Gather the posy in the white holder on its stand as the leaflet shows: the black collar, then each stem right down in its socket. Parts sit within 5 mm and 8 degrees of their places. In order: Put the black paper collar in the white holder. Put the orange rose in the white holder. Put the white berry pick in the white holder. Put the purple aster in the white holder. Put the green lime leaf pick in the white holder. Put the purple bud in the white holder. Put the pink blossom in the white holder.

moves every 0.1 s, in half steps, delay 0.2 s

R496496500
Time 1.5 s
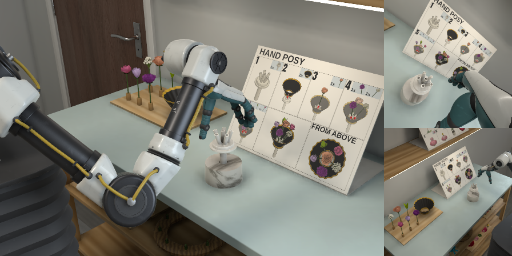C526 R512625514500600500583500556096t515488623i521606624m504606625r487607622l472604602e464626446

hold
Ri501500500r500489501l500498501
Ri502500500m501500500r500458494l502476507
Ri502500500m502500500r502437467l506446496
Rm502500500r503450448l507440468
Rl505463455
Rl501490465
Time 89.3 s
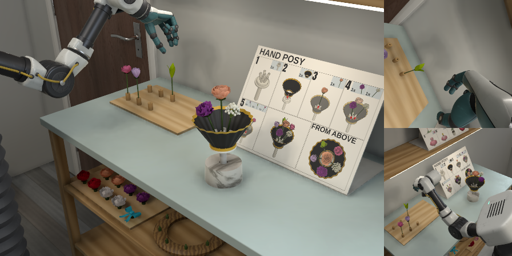C526 R474611634539591490542492590047t515516624i524577625m506578626r490540566l479539560e394615584

R493548588495464505500
R492548584494466503500
R492542565496474502500
R493532541498482500500
R494516519
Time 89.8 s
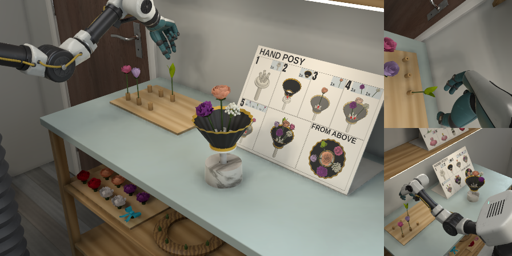C526 R473624656538593497512499599047t515516624i524577625m506578626r490540566l479539560e394605591

hold
hold
hold
R498512498m500499500
R498526496500498500500t500503500i500499500m500498500r500500499l500500499
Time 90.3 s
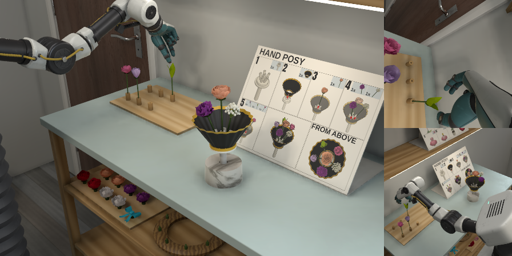C526 R473628662538593499504500600047t515516624i524577625m506578626r490540566l479539560e395602593

R498542496t500501500i499500500m500499500r499500500
R498546498500500500500t500503500i500498500m500498500r500500499
R496554499t500501500i500499500m500500499r500500501
R496552500t499500500l501500500
R496542500t500499500m500501500
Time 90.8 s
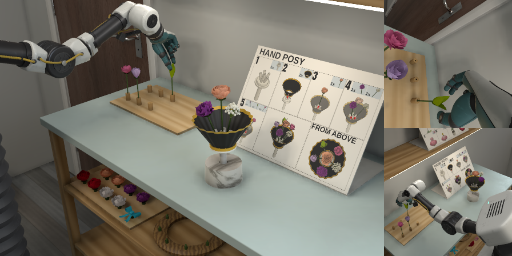C526 R473636662537593499503500600044t515517624i523577625m506576626r490540566l478539559e394604592

R496532500
R496518500
hold
hold
hold
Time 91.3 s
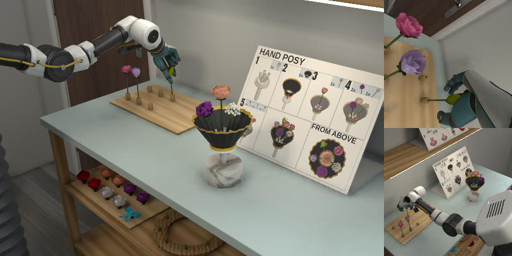C526 R473647662537593499504500600044t515517624i524576625m506577625r490540566l479539559e393607591

hold
Rt500505500i500495500m500495500
hold
Rt500505500i500495500m500495500
Rt500504500i500495500m500495500
Rt500504500i500495500m500495500
Rt500504500i500495500m500495500
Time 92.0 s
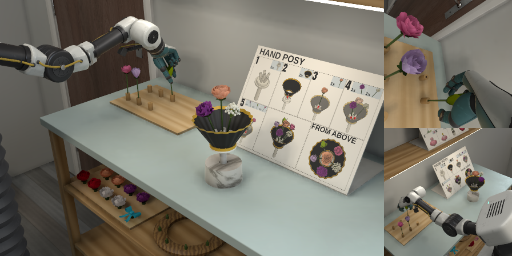C526 R473647662537593499504500600034t515522624i524571625m506572625r490540566l479539559e393607591

Rt500505500i500495500m500495500
Rt500505500i500495500m500495500
Rt500505500i500495500m500495500
Rt500505500i500495500m500495500
Rt500505500i500495500m500495500
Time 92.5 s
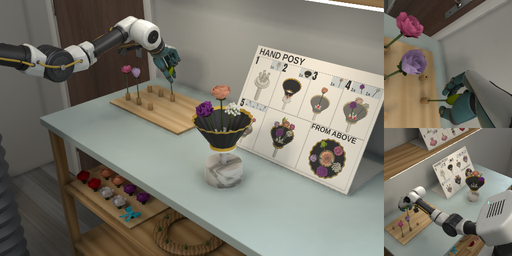C526 R473647662537593499504500600020t515528625i524563625m506564625r490540566l479539559e393607591

Rt500505500i500495500m500495500
Rt500505500i500494500m500495500
Rt500505500i500494500m500495500
Rt500505500i500495500m500495500
Rt500503499i499498499m500499499r500500499
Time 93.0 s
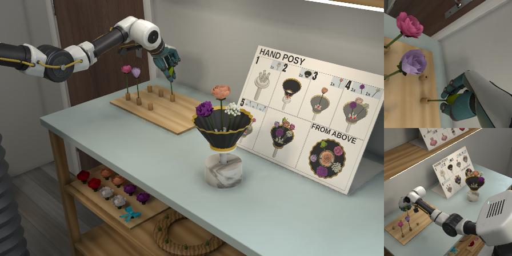C526 R473647662537593499504500600005t515536625i524555626m506556625r490540566l479539559e393607591

R496494499r500500498l500500499
R496484499r500500497l500500498
R498472498r500500497
R498458500
R498450500
